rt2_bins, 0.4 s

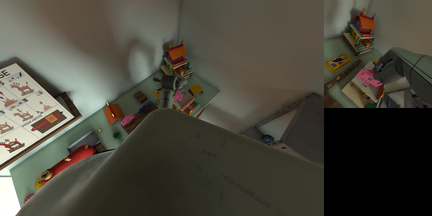R 179 -571 233, 0 -6 -100, -20 -98 6, 0, tips 19 48 148, 31 65 150, 8 66 149, -14 52 68. Base. Head -66 61. Camera 57 -60 909, 20 -44 -87, -91 -41 0

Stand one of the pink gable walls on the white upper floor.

0 99 72 130 127 129 95 255 128 128 128 128 128 128 128 128 128 128 128 128 128 128 128 128 128
